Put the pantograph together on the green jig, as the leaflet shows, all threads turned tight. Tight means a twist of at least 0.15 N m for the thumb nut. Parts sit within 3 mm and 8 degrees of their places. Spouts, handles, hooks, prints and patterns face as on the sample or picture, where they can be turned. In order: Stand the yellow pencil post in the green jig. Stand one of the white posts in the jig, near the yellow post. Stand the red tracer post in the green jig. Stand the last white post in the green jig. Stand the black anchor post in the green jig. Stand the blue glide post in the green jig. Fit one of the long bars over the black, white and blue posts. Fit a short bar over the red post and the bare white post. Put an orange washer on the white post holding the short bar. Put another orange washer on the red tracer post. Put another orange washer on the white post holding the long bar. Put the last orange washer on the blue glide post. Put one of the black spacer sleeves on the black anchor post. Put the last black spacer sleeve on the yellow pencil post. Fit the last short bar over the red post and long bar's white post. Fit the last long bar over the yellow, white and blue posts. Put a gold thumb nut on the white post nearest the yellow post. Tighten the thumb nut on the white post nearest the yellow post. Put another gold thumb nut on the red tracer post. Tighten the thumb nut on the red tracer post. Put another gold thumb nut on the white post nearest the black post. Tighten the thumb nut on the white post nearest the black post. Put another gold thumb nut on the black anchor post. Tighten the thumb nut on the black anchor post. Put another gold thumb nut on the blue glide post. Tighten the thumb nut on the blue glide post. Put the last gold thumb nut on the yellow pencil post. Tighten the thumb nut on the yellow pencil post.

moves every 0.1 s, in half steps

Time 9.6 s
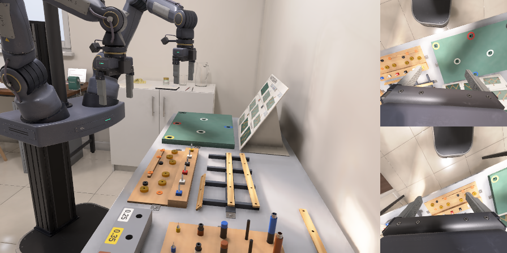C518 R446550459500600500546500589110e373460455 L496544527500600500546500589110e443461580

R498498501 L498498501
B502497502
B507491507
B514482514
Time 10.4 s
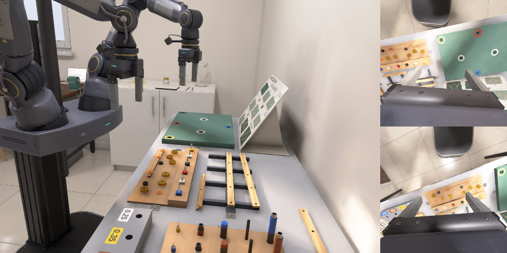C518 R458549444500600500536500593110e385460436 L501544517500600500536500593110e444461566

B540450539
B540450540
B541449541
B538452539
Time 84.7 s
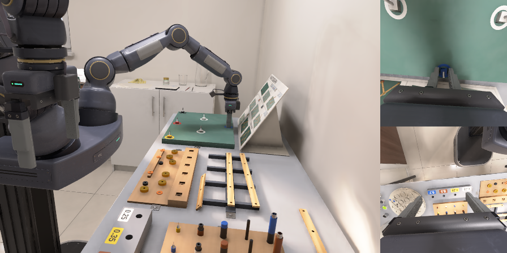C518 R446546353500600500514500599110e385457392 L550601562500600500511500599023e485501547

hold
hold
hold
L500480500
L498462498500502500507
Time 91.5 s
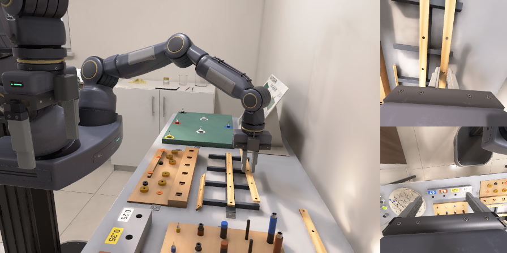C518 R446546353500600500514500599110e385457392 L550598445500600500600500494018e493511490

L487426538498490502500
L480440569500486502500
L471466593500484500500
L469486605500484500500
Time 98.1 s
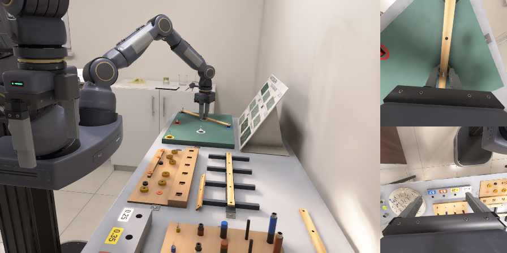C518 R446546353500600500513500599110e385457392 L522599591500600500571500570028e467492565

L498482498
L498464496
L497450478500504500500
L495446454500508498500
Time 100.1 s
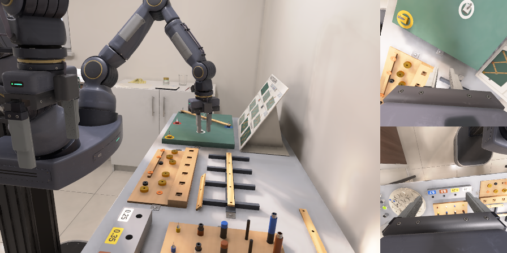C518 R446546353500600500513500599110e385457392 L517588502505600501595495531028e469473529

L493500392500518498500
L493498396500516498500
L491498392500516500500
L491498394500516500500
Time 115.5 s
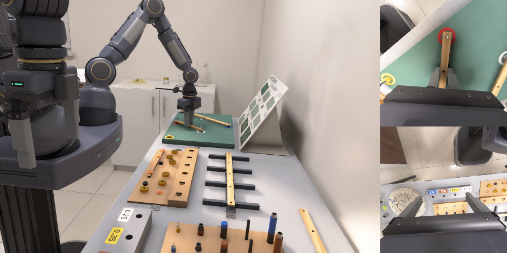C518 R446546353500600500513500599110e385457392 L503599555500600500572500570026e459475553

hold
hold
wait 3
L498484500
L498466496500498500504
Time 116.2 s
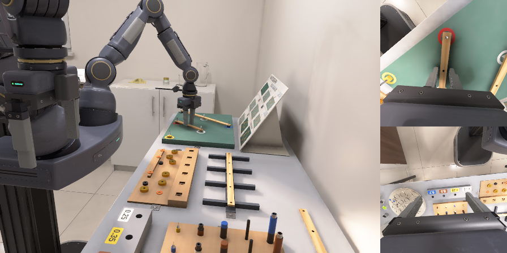C518 R446546353500600500513500599110e385457392 L503597555500600500571500570028e458475552

L493452482500494500500
L485446464500488500500
L474460437500482500500
L467480413500478500500
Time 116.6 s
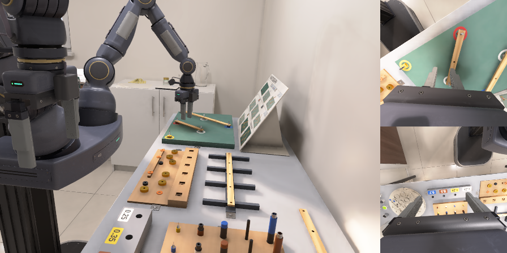C518 R446546353500600500514500599110e385457392 L500588547501600500565499576032e452468548

L463494403500476500500
L463498403500474500500
L461498401498472500500
L461498403498472502500
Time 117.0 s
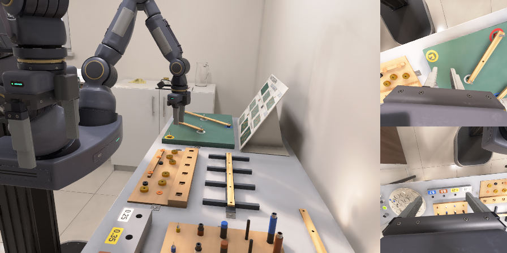C518 R446546353500600500513500599110e385457392 L492588526501600500549499587032e450464539

L463500401498474502500
L463500403500474500500
L461500401500472500500
L463504405498474500500
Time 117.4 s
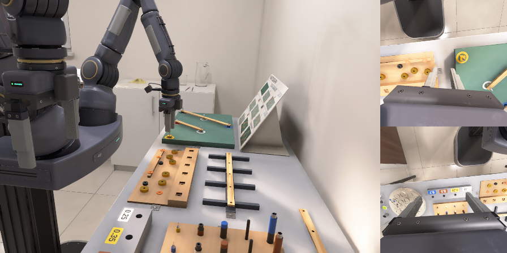C518 R446546353500600500513500599110e385457392 L484588504500600501531499595032e452462528

L466518417498476500500
L472532427498476500500
L483536457500482500500
L492532486500488500500
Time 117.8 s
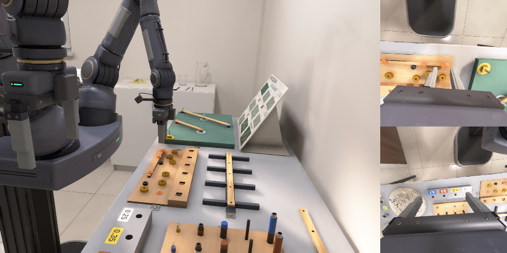C518 R446546353500600500513500599110e385457392 L478595489500600501514499599032e458463513

L498518500498492500500
hold
hold
hold
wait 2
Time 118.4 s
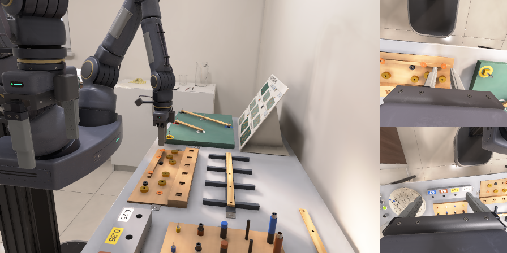C518 R446546353500600500514500599110e385457392 L478596489500600500512500599032e460465511

hold
hold
L498500502
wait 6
L498508502
L498518502
L498526502
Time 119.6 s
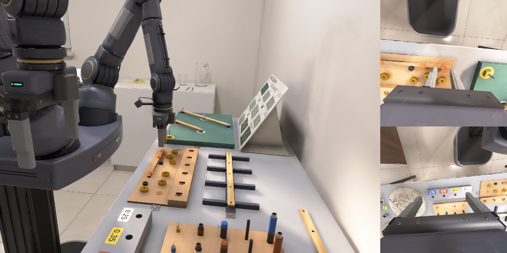C518 R446546353500600500513500599110e385457392 L478598489500600500512500599032e461466509

L498530502
L498524502
L500514500
hold
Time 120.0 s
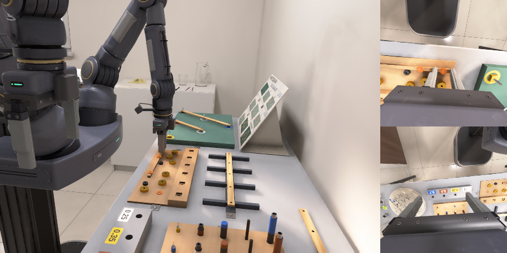C518 R446546353500600500513500599110e385457392 L478603489500600500512500599032e466469505

L498500502
L498500502500500500469
hold
hold
hold
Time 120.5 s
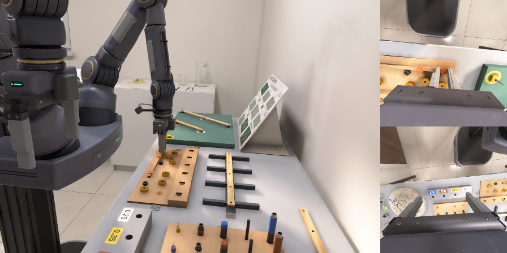C518 R446546353500600500514500599110e385457392 L478603489500600500512500599017e466469504

hold
hold
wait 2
L498482502
L500462504
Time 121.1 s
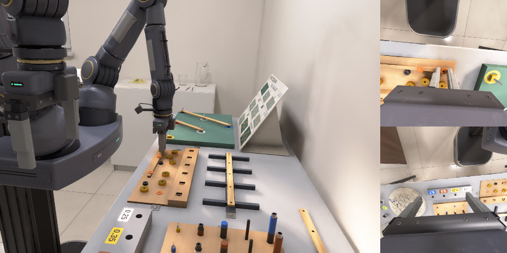C518 R446546353500600500513500599110e385457392 L478602489500600500511500599017e465468506

L508440514
L519428531
L540442555
L556468578
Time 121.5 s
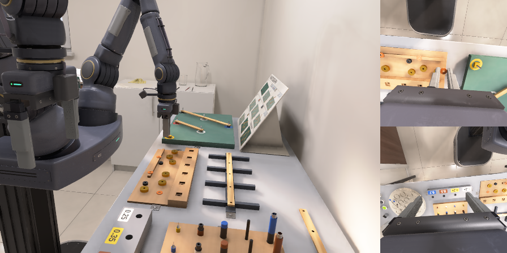C518 R446546353500600500514500599110e385457392 L483589496500600500512500599017e455462521

L561486588
L567494592
L565500590
L563500590
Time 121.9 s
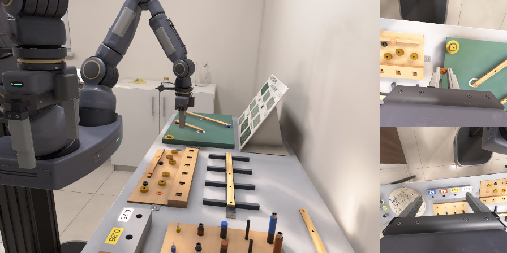C518 R446546353500600500514500599110e385457392 L496587513500600500511500599017e456465532

L565500592
L563502590
L562508584
L554514574
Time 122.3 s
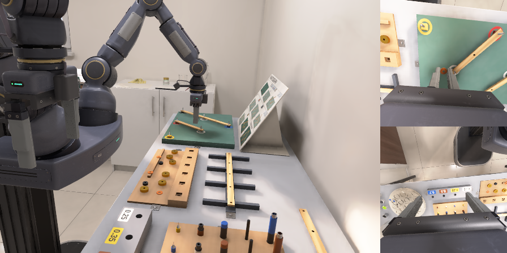C518 R446546353500600500513500599110e385457392 L510588532500600500512500599017e461470540

L535522549
L513526522
L504518506
hold
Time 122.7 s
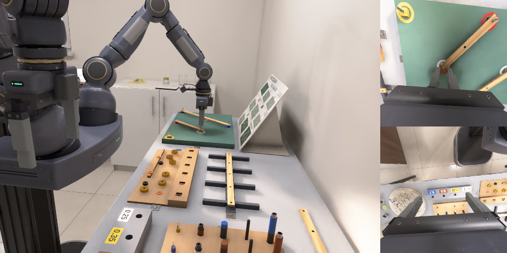C518 R446546353500600500513500599110e385457392 L517593541500600500512500599017e466475542

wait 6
L498500500
hold
L498504500
L498506500
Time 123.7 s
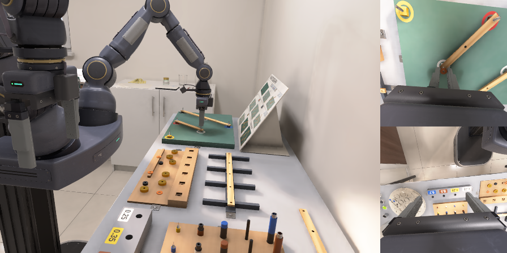C518 R446546353500600500513500599110e385457392 L517594541500600500512500599017e466475542

L498508502
L498510502
L498510500
L498510500
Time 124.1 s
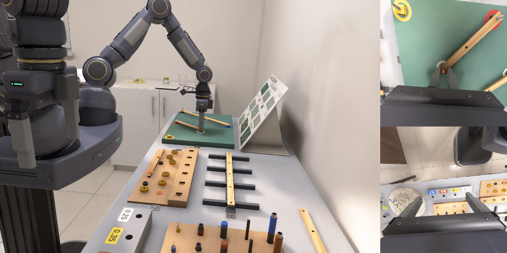C518 R446546353500600500513500599110e385457392 L517596541500600500512500599017e468476542

L498510500
L498508500
L498506500
hold
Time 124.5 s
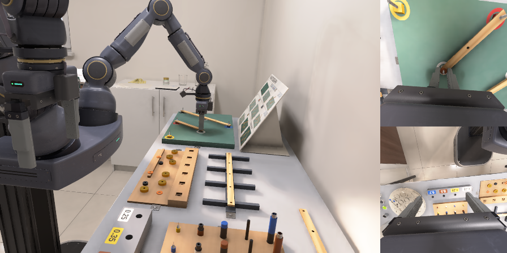C518 R446546353500600500513500599110e385457392 L517598541500600500512500599017e469477542

hold
hold
L498498500500500500510
hold
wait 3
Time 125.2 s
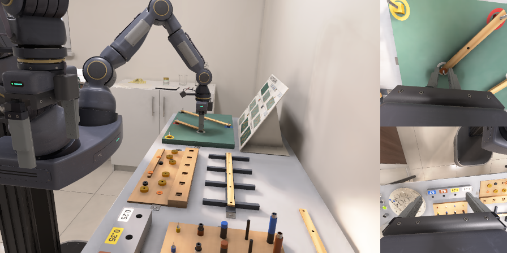C518 R446546353500600500514500599110e385457392 L517598541500600500512500599027e469477542

hold
hold
hold
L498482502
L496464496500500500504
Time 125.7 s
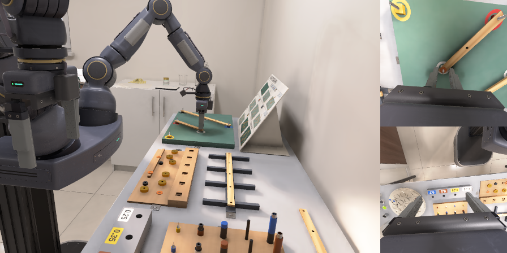C518 R446546353500600500513500599110e385457392 L517597541500600500512500599027e468476542

L483454473
L468454449
L454468427
L447486414
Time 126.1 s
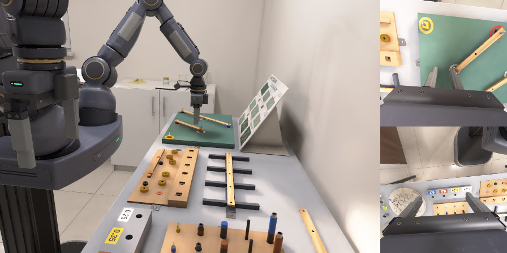C518 R446546353500600500514500599110e385457392 L509588529500600500511500599031e461469538

L443496406
L443500406e487484470
L441500406e491486466
L441498406
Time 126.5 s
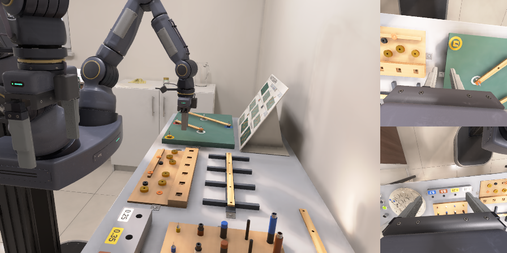C518 R446546353500600500513500599110e385457392 L497588508500600501512499599031e458465530

L441498404
L441500404
L443500406
L445504410
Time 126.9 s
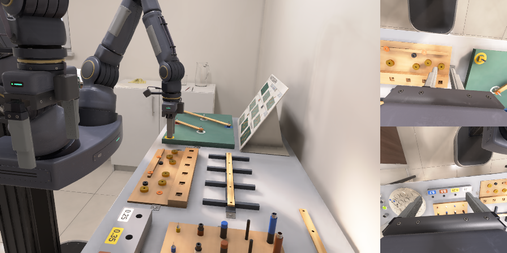C518 R446546353500600500513500599110e385457392 L486588490500600501512499599031e456462518

L446516416
L454530429
L471536457
L488532484
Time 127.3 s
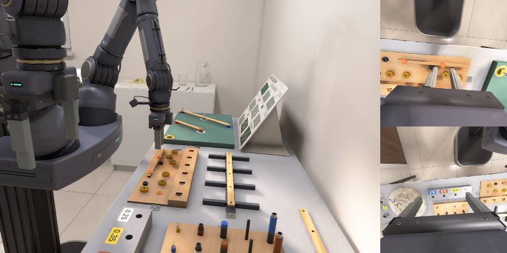C518 R446546353500600500513500599110e385457392 L477594475500600501511499599031e458464503

L498520498
hold
hold
L498498502
hold
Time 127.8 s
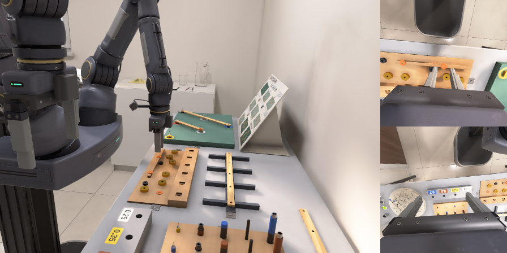C518 R446546353500600500514500599110e385457392 L477596474500600500511500599031e460466501

hold
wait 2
L498508502
L498518502
L498526502
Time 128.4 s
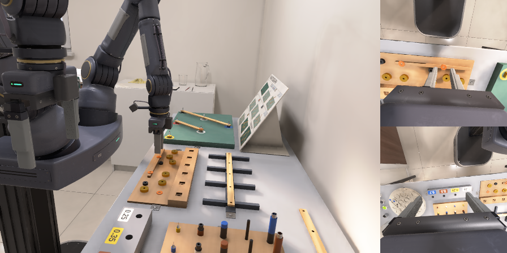C518 R446546353500600500514500599110e385457392 L476598474500600500511500599031e461467499

L498530502
L498524502
L498514502
hold
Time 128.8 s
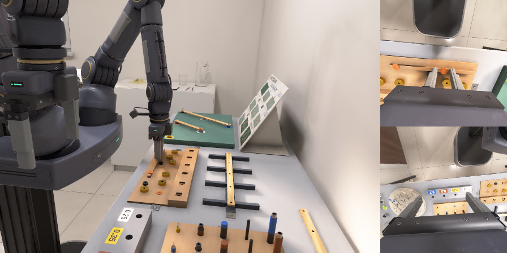C518 R446546353500600500513500599110e385457392 L476603474500600500512500599031e464470495

L498500502
L498500502500500500469
hold
hold
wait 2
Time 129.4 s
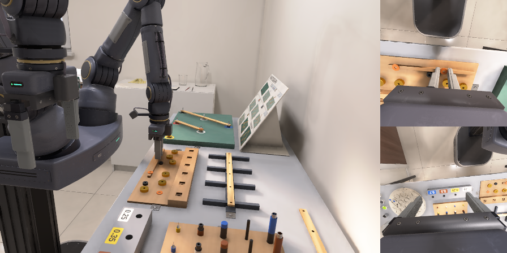C518 R446546353500600500514500599110e385457392 L476603474500600500512500599018e464470495

hold
hold
hold
L498484502
L498464504
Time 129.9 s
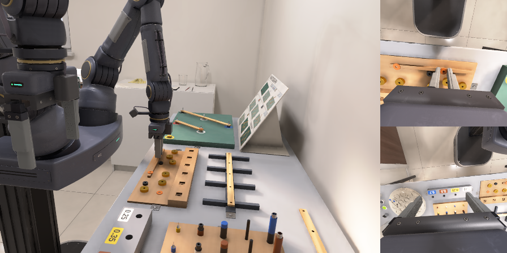C518 R446546353500600500513500599110e385457392 L476601474500600500511500599017e464469496

L500442514
L503430532
L506442562
L509462590
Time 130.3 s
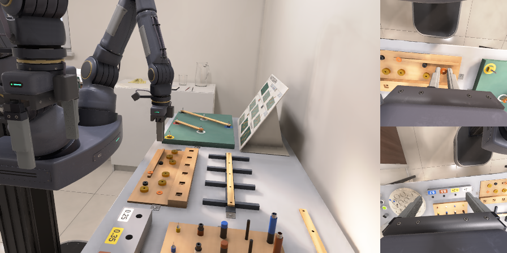C518 R446546353500600500514500599110e385457392 L477589484500600500512500599017e455462511

L513484604
L513496606
L513500606500500498500
L511500608
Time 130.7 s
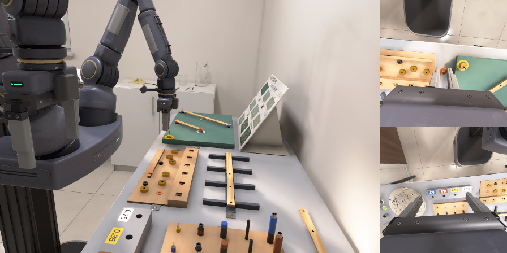C518 R446546353500600500514500599110e385457392 L481588507500600499512501599017e450460527

L511498610
L513498608
L513498606
L513500606
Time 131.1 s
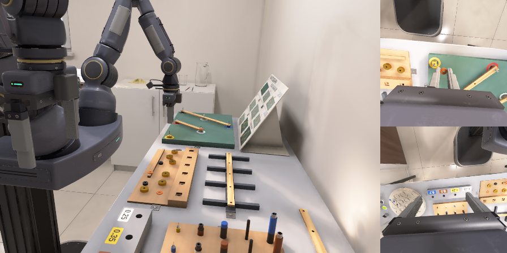C518 R446546353500600500514500599110e385457392 L483587531500600499511501599017e445461539

L513500606
L513500608
L513498606
L513500604
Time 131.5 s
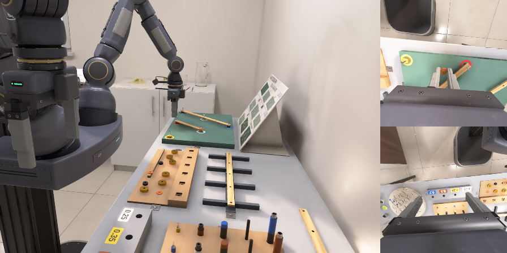C518 R446546353500600500513500599110e385457392 L486587554500600499511501599017e444463545

L511508600
L509516586
L506524556
L501526524
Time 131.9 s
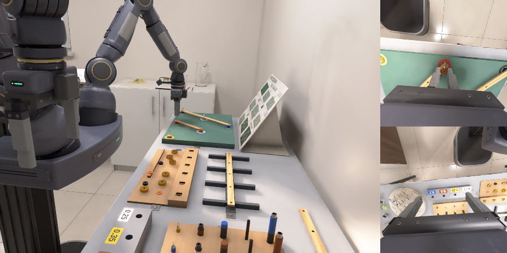C518 R446546353500600500514500599110e385457392 L488592570500600499512501599017e447468552

L500516506
hold
hold
L498500498
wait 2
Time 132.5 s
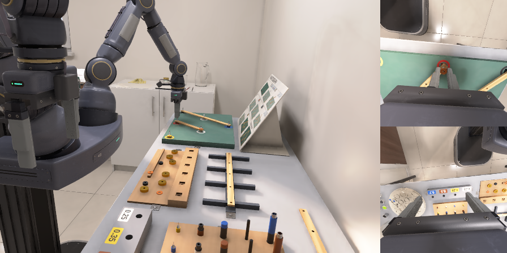C518 R446546353500600500513500599110e385457392 L488593570500600500512500599017e449469552

hold
L498498500
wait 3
L498500500
L498502500
L498506500
L500508500
